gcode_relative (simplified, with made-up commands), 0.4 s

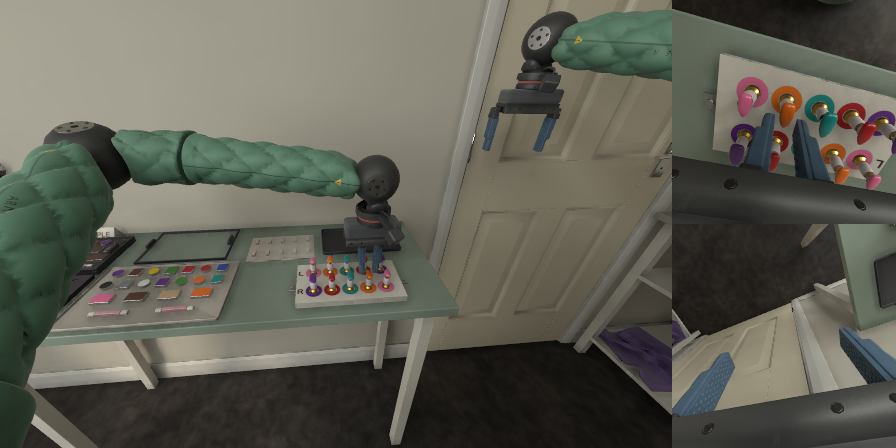R 801 -382 297, 0 0 -100, 0 100 0, 110. L 603 -40 66, 0 0 -100, -17 98 0, 20. Camera 153 3 433, 87 6 -49, 7 -100 0

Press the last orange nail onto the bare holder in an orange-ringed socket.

T1 G91 G1 X-0.1 Y-0.1 Z0.0
T2 G91 G1 X-1.2 Y0.0 Z6.8 A0.0 B0.0 C0.0 S27.2
